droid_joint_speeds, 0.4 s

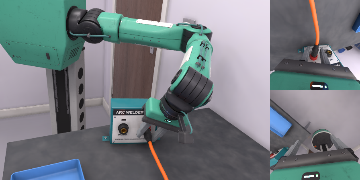R joints 107 3 -88 77 -74 96 -105, 569 103 236, 0 0 -100, 0 -100 0, 110. L joints -23 90 18 96 115 -95 -158, 416 548 62, -22 -42 -88, 31 -89 34, 36. Torso joints 583. Base. Camera 913 589 430, -89 -16 -43, -21 97 8

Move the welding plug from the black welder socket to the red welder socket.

[0.00, 0.00, 0.00, 0.00, 0.00, 0.00, 0.00, 0.00, -0.02, 0.10, -0.04, 0.05, -0.06, 0.03, 0.10, 0.68, 0.000, 0.000, 0.000, 0.000]
